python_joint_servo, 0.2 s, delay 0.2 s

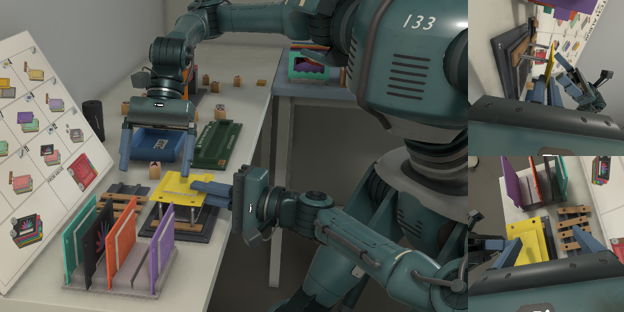R joints 73 67 -81 122 -101 54 4, 450 -184 97, 36 44 -82, 78 -63 0, 101. L joints 42 22 -93 109 126 40 4, 390 -132 62, 63 -77 0, -3 -2 100, 6. Torso joints 343. Base. Camera 753 637 517, -45 -79 -42, -87 48 2
right.servo_j([1.275, 1.172, -1.406, 2.123, -1.762, 0.938, 0.065])
right.gripper.move(0.101)
left.servo_j([0.734, 0.386, -1.627, 1.906, 2.200, 0.694, 0.077])
left.gripper.move(0.006)
torso.move(0.343)
base.move(0.000, 0.000, 0.000)

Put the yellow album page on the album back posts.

right.servo_j([1.206, 1.249, -1.398, 1.947, -1.617, 0.859, -0.218])
left.servo_j([0.730, 0.388, -1.628, 1.889, 2.198, 0.675, 0.091])
left.gripper.move(0.000)
